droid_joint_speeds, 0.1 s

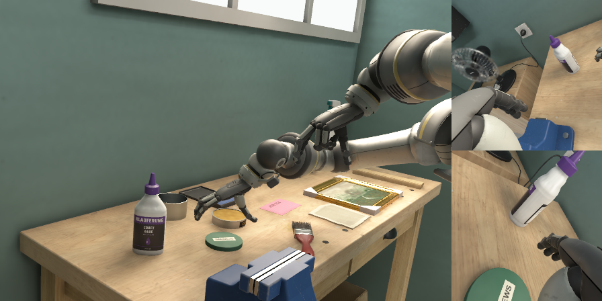R joints 59 54 -52 106 44 -72 44, 611 -252 55, 0 0 -100, 100 0 0, 81, tips 13 -31 89, 18 110 90, 3 110 91, -10 111 88, -26 105 70. L joints 130 22 -95 118 -97 86 -83, 473 -30 284, 0 0 -100, -100 0 0, 81, tips 13 11 103, 20 -89 104, 5 -89 105, -9 -33 57, -18 -33 51. Torso joints 264. Camera 775 787 480, -14 -96 -23, -99 12 9

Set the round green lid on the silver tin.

[-0.15, -0.04, -0.04, -0.08, -0.13, 0.16, 0.02, 0.00, 0.000, 0.000, 0.000, 0.000, 0.000, 0.000, 0.000, 0.000, 0.000, 0.000, 0.000, 0.000, 0.000, 0.000, 0.000, 0.00, 0.00, 0.00, 0.00, 0.00, 0.00, 0.00, 0.00, 0.000, 0.000, 0.000, 0.000, 0.000, 0.000, 0.000, 0.000, 0.000, 0.000, -0.002, -0.015, 0.000, 0.000, 0.000, 0.000]
